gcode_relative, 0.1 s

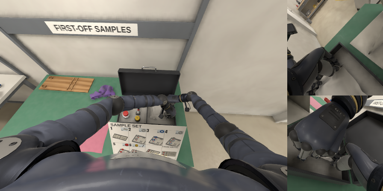R 524 -152 881, 3 20 -98, 13 97 21, 0, tips 17 37 125, 20 53 126, 7 50 125, -10 43 56, -22 42 51. L 421 -156 882, 1 12 -99, 15 98 12, 0, tips 12 -37 124, 22 -49 125, 5 -50 126, -10 -43 56, -22 -42 51. Base. Head 6 57. Camera 119 7 1636, 54 5 -84, 10 -100 0

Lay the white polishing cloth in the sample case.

T1 G91 G1 X0.0 Y0.0 Z0.0 A0.0 B0.0 C0.0 S6.4
T1 M100 (thumb) -0.8 -13.9 3.0
T1 M100 (index) 1.5 11.1 1.7
T1 M100 (middle) 0.4 8.8 1.5
T1 M100 (ring) 0.0 -0.6 2.2
T1 M100 (little) 0.0 -0.5 1.5
T2 G91 G1 X0.0 Y0.0 Z0.0 A0.0 B0.0 C0.0 S8.4
T2 M100 (thumb) -0.9 13.3 3.4
T2 M100 (index) 0.7 -9.6 1.1
T2 M100 (middle) 0.5 -9.5 1.8
T2 M100 (ring) 0.0 -0.3 2.2
T2 M100 (little) 0.0 0.5 1.5
